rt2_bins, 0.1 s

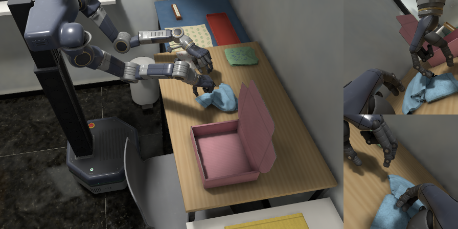R 604 -254 928, 6 1 -100, 97 25 6, 46, tips 15 16 124, 23 78 125, 6 78 125, -10 40 67, -22 39 60. L 646 -123 942, 33 -52 -79, -42 67 -62, 52, tips 15 -13 124, 23 -80 126, 6 -81 126, -10 -40 66, -22 -39 60. Base. Camera 296 -1223 1996, 10 62 -78, 98 -17 -1

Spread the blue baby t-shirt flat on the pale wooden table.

0 131 129 120 128 131 135 131 128 128 128 128 128 128 128 128 128 128 128 128 128 128 128 128 128 128 128 128 128 117 128 128 128 128 128 128 128 128 128 128 128 128 128 128 128 128 128 128
